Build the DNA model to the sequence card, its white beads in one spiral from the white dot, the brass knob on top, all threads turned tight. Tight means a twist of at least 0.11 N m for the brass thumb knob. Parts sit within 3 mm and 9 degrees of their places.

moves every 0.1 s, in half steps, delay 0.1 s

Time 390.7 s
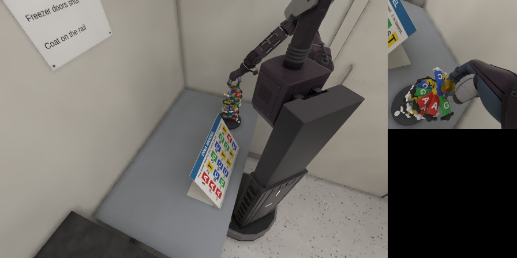C549 R556672481500600501400500495020t513522605i521555606m506554605r492536547l482535543e625581484

R499502496500544500500
R501502496500566500500
R501502498502578501500t506519494m499495498
R501502498502582501500
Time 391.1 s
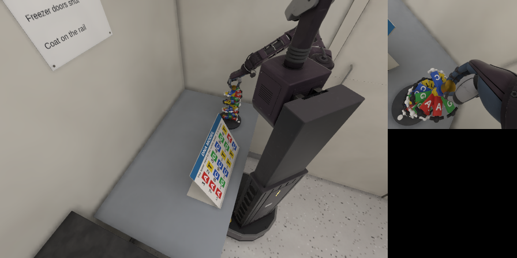C549 R556672481501600500404500528020t512522604i521555606m506554605r492536547l482535543e636595484

R501500498501582502500e484548504
R499502498499580502500e460526509
R499502498500580500500e442514512
R499500496500580500500e426498511
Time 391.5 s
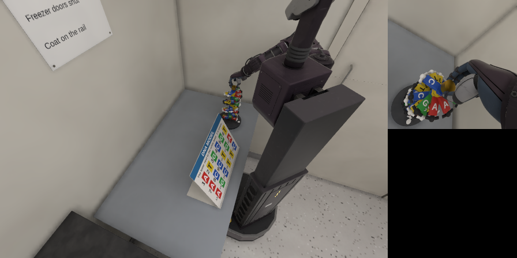C549 R556672481500600500438500578020t514522605i521555606m505554604r492536547l482535543e631606486

R495502494500580500500i497486495
R495502494500578500500e366402500
R497500495502578499500e355390484
R499500498503578497500e374412473
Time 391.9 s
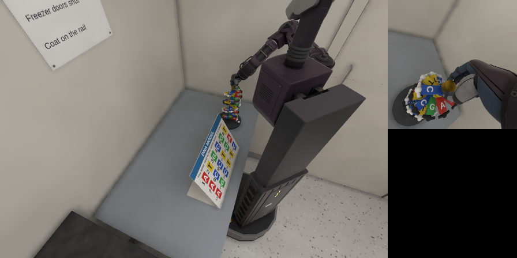C549 R556672481499600500480500598020t513523604i519555606m505554604r492536547l482535543e615597487

R499500498501568498500e410450473
R499500498500552500500e441470481
R499500498500528500500
Rt503518495m500495499
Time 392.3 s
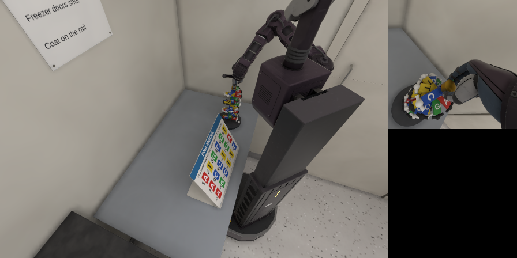C549 R556672481499600500522500598020t514523604i519555606m505554604r492536547l482535543e596585482

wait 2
Rt502518495i499487496m501496499
Rt501509498i499494498m500498499e493496496
R496502499t500499500i500501500m500501500
Rt500498500i499502500m499502500e491494495
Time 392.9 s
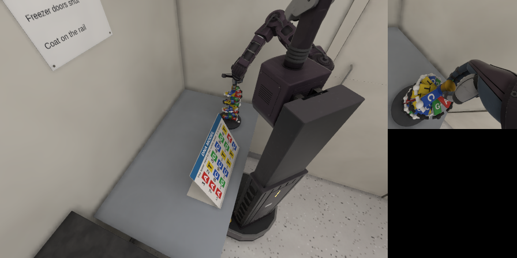C549 R556672481500600500523500597020t514522605i520555606m505554605r492536547l482535543e595584482

Rt500496500i500504500m500504500
Rt500493500i500508500m500509500r500500501l500499502
R499500498500502500500t500493500r500497503l501498503
Rt499496500i500504500r500498505l501499505
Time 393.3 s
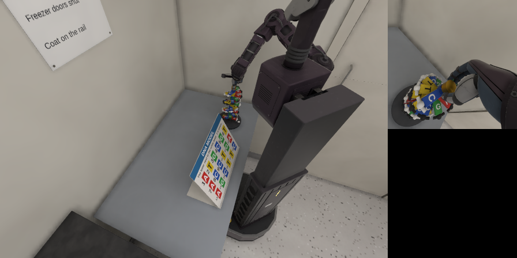C549 R556672481500600500523500597029t513518605i519560606m505558605r492536547l482535543e593583481

Rt499499500r500499503l500500503
Rm501500500r500500502l500500503
Rt500501500i501499500r500500502
R499500498500490500500
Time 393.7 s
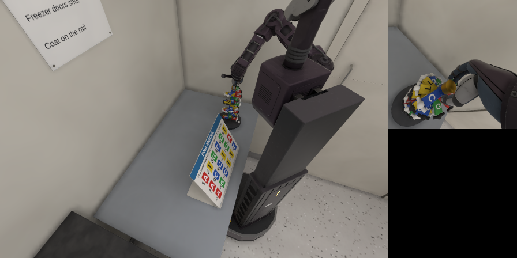C549 R556672481500600500524500597037t513514605i519564606m505564605r492534552l482534548e593583481

R498502499500478500500r500500502l500500501
R498500499500460500500r500500502e516488501
R501500498501444498500
R501498498500428500500
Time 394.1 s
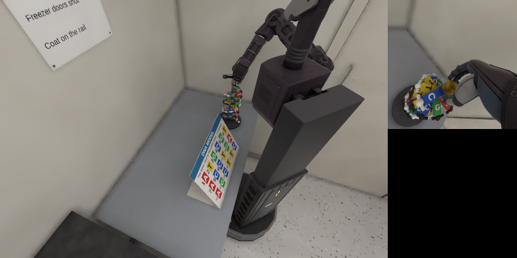C549 R556672481500600500510500599036t513515605i520563606m506564605r492533554l482533549e595582482

R501500498500412500500l501499501e578500517
R501500498500404500500e610524522
R501500498500400500500e628540519
R501500498500400500500e622540509
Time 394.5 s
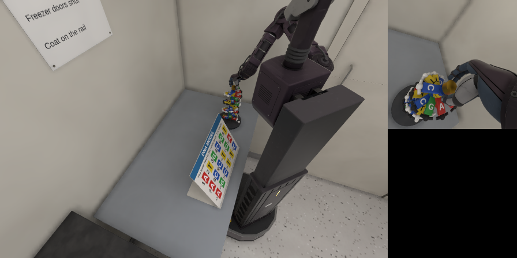C549 R556672481501600500455500589036t513515605i520563606m506564605r492533555l482533550e609582484

R500498500499400502500e607530498
R499500498499400502500e569510493
R497500497499400502500e521476492
R494498498499418502500
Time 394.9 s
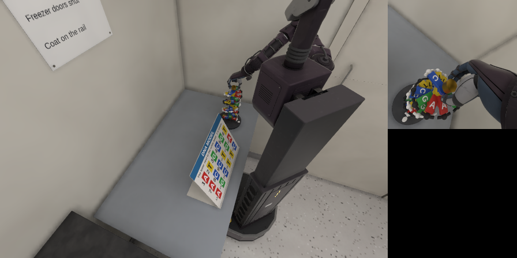C549 R556673481501600500408501540036t513515605i520563606m506564605r492533555l482532550e629588485

R496496501499448502500e469456493
R498496499498468499500e480476496
R501498498498478499500e490496499
R500498500500484500500e494500500
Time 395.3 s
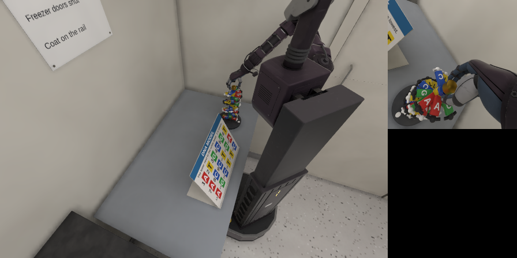C549 R556672481500600500400500498036t513515605i520563606m506564605r492533555l482532550e625580484

R498500499502490501500
hold
hold
hold
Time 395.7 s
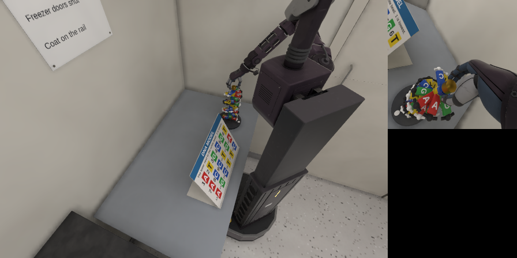C549 R556672481500600500400500490036t513515605i520563606m506564605r492533555l482532550e624580484

hold
hold
Rt500505500i500494500m500495500
Rt500506500
R499498498i500494500m500495500
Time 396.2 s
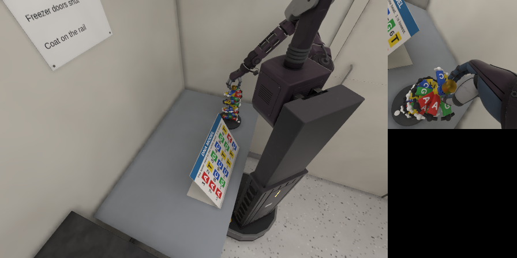C549 R556672481500600500400500490032t513517605i520561606m506561605r492533555l482532550e624580484

Rt500505500i500493500m500495500
Rt500505500i500498500m500495500
Rt500505500m500495500
Rt500504499i499495499m500499500
Rt501510497i498491498m499496498r500501499l500500498
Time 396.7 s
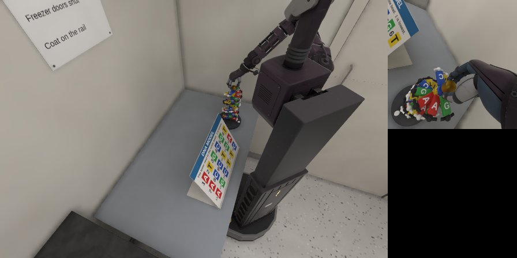C549 R556672481500600500400500490023t513522605i521557606m506556606r492533555l482532550e623580484

R499500496t501513496i498489497m499494497r500500497
R498500493498504499500l501500498
R500498494498512499500t501514496i499489497m500494498r500500498l501500498e546548505
R500498494498528499500r500500498l501500498
R501498496501544498500t503516495m500493498r500500498l500500498
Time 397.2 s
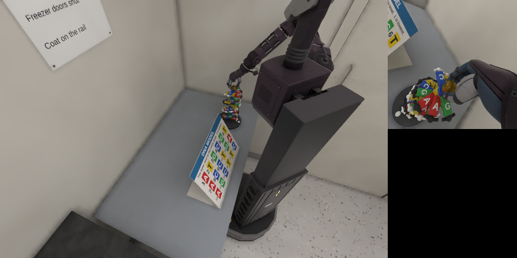C549 R556672481500600499400500493021t511522604i520555606m505555605r492533552l483532548e627583484

R501498496502560499500t504518495i498489497m500492497r500500498l500500498
R499498498502572501500t505518495m500491497r500500498l500500498
R499496498502578501500r500500498
R499496498502580501500i497488496r500501498l500501498
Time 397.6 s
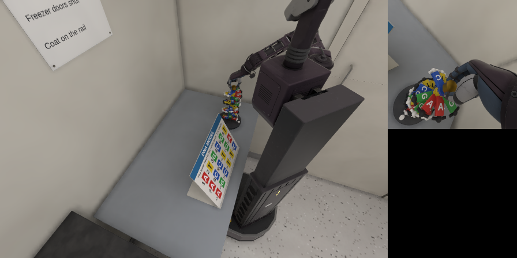C549 R556672481501600499405501530020t511523604i521555606m505556605r492533550l483533545e638600484

R499498498502580501500e464530508
R499498498502578501500e449512512
R499498498500578500500e431494513
R497498495500576500500t503518494r499501499l500501499e408462515
